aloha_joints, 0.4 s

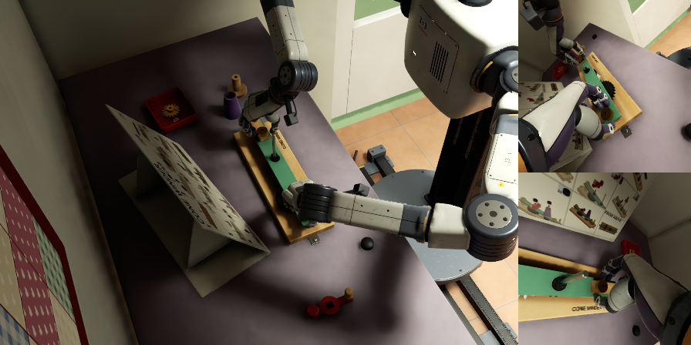R joints 105 26 -115 111 66 -86 109, 524 -117 78, -11 -11 -99, 91 -41 -6, 35, tips 15 21 124, 23 71 125, 6 72 125, -10 41 62, -22 39 56. L joints 87 48 -95 92 121 -63 -63, 525 159 68, -1 1 -100, 13 99 1, 36, tips 15 -21 124, 24 -72 125, 6 -72 125, -10 -41 61, -21 -39 56. Torso joints 619. Base. Camera 866 853 1252, -19 -57 -80, -92 39 -6
[1.520, 0.838, -1.663, 1.599, 2.105, -1.102, -1.107, 0.37, 0.015, -0.021, 0.124, 0.024, -0.072, 0.125, 0.006, -0.072, 0.125, -0.010, -0.041, 0.061, -0.021, -0.039, 0.056, 1.836, 0.456, -2.005, 1.932, 1.157, -1.503, 1.898, 0.37, 0.015, 0.021, 0.124, 0.023, 0.071, 0.125, 0.006, 0.072, 0.125, -0.010, 0.041, 0.062, -0.022, 0.039, 0.056, 0.619, 0.000, 0.000, 0.000]

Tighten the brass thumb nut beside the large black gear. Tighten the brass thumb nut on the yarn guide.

[1.718, 0.955, -1.911, 1.890, 1.700, -0.696, -0.192, 0.36, 0.015, -0.021, 0.124, 0.024, -0.072, 0.125, 0.006, -0.072, 0.125, -0.010, -0.039, 0.066, -0.020, -0.039, 0.058, 1.901, 0.672, -2.072, 2.066, 1.015, -1.023, 1.194, 0.36, 0.015, 0.021, 0.124, 0.023, 0.072, 0.125, 0.006, 0.072, 0.125, -0.010, 0.041, 0.066, -0.021, 0.039, 0.058, 0.613, 0.000, 0.000, 0.000]
